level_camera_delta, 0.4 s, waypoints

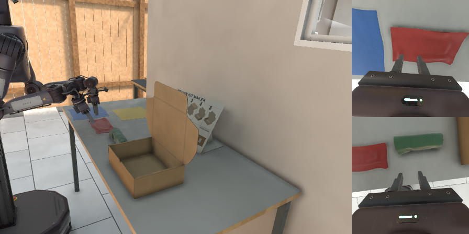R -435 521 1289, 38 90 20, 48 0 -88, 40. L -502 583 1585, 7 100 5, 48 1 -88, 36. Base. Camera 1461, 2 34 94, 100 -6 0

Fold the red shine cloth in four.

R501500500 L535519466497498505503 B500500500
